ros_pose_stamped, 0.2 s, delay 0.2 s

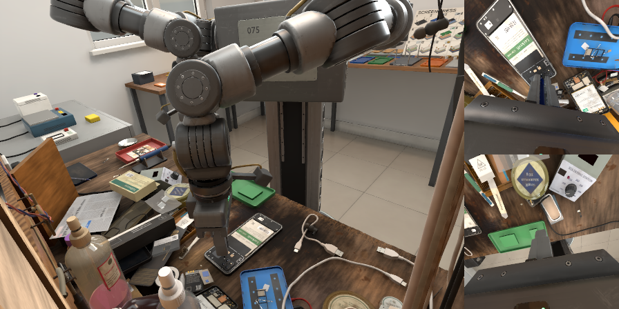R 368 -140 92, 0 0 -100, -42 -91 0, 0. L 594 3 44, 0 0 -100, 95 30 0, 8. Base. Camera 915 199 425, -80 -38 -47, -37 92 -11
right_pose: {position: {x: 0.3675, y: -0.1398, z: 0.0923}, orientation: {x: 0.976, y: -0.216, z: 0.000, w: 0.001}}
right_gripper: {position: 0.0000}
left_pose: {position: {x: 0.5944, y: 0.0026, z: 0.0436}, orientation: {x: 0.590, y: 0.808, z: 0.002, w: 0.001}}
left_gripper: {position: 0.0083}
base: {forward: 0.0000, left: 0.0000, turn_left: 0.000}

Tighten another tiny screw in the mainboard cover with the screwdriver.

right_pose: {position: {x: 0.3673, y: -0.1399, z: 0.0920}, orientation: {x: 0.976, y: -0.216, z: 0.001, w: 0.001}}
left_pose: {position: {x: 0.5944, y: 0.0021, z: 0.0427}, orientation: {x: 0.177, y: 0.984, z: 0.002, w: 0.001}}
left_gripper: {position: 0.0002}
